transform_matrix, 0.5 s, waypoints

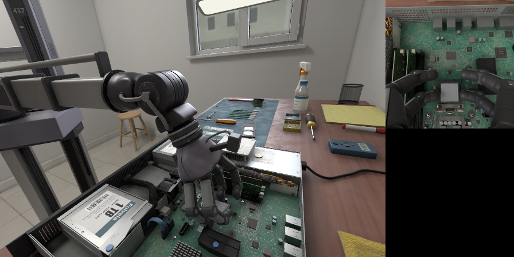R 671 670 781, 32 32 -89, 71 -70 0, 32, tips 19 -24 131, 18 24 131, -18 24 130, -18 -24 130. Camera 894 562 1048, -90 23 -37, 28 96 -9
matrix: 0.630 0.710 0.315 0.671 0.636 -0.704 0.317 0.670 0.447 0.001 -0.895 0.781; gripper: 0.032; thumb: 0.019 -0.024 0.131; index: 0.018 0.024 0.131; middle: -0.018 0.024 0.130; ring: -0.018 -0.024 0.130

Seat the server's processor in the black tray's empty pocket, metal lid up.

matrix: 0.629 0.710 0.316 0.671 0.636 -0.704 0.316 0.670 0.447 0.002 -0.894 0.781; gripper: 0.015; thumb: 0.019 -0.017 0.131; index: 0.018 0.013 0.131; middle: -0.018 0.022 0.131; ring: -0.018 -0.022 0.131
